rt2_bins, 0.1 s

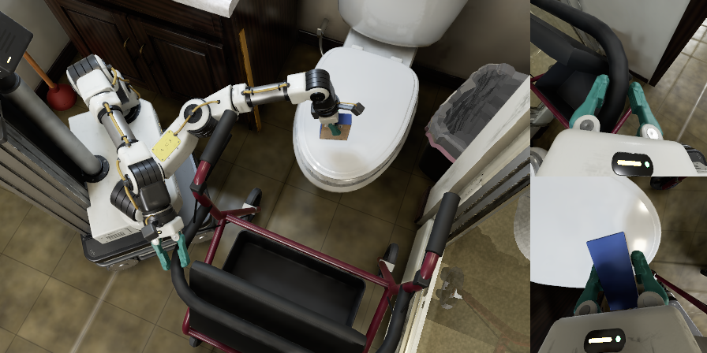R 644 -159 575, 30 -15 -94, -41 -91 1, 34. L 143 -426 742, -1 -84 -54, -91 23 -34, 27. Camera 298 -684 1687, 9 37 -93, 94 -33 -4

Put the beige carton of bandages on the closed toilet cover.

0 134 134 116 128 128 130 143 128 128 128 128 128 128 255
